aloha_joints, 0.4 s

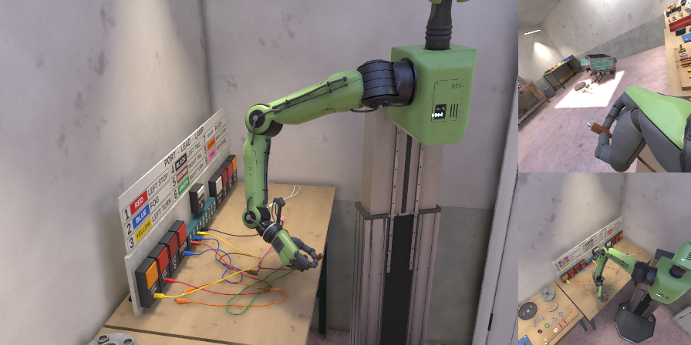R joints -61 55 84 50 100, 150 -346 132, 14 85 -51, 98 -20 -6, 1, tips 18 34 107, 19 55 109, 7 45 63, -10 44 56. Torso joints 883. Base. Camera 1236 -632 877, -92 11 -39, 14 99 -4
[-1.062, 0.958, 1.458, 0.869, 1.740, 0.01, 0.018, 0.034, 0.107, 0.019, 0.055, 0.109, 0.007, 0.045, 0.063, -0.010, 0.044, 0.056, 0.883, 0.000, 0.000, 0.000]

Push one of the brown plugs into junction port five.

[-1.044, 0.947, 1.604, 0.643, 1.852, 0.00, 0.021, 0.055, 0.093, 0.023, 0.034, 0.093, 0.007, 0.045, 0.063, -0.010, 0.043, 0.056, 0.883, 0.000, 0.000, 0.000]
